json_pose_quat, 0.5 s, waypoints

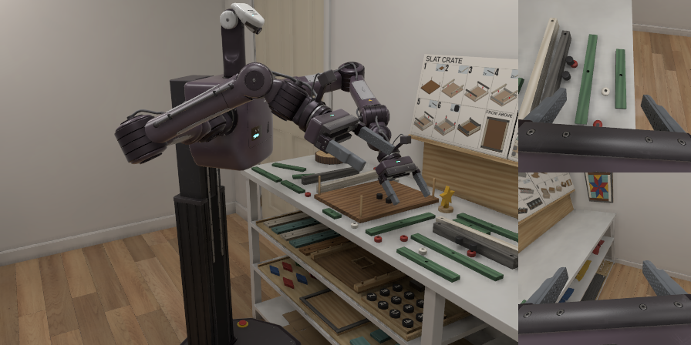R 600 -467 420, 89 -19 -42, -21 -98 0, 110. L 595 51 155, 57 -42 -71, -59 -81 0, 110. Base. Camera 799 -1322 668, -43 85 -30, 90 44 -4
{"right": {"position": [0.600, -0.467, 0.420], "rotation": [0.057, 0.838, -0.090, 0.534], "gripper": 0.110}, "left": {"position": [0.595, 0.051, 0.155], "rotation": [0.120, 0.879, -0.284, 0.363], "gripper": 0.110}, "base": [0.000, 0.000, 0.000]}

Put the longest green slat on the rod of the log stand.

{"right": {"position": [0.600, -0.466, 0.421], "rotation": [0.058, 0.838, -0.090, 0.535]}, "left": {"position": [0.594, 0.052, 0.155], "rotation": [0.120, 0.879, -0.284, 0.364]}, "base": [0.022, -0.011, -0.001]}
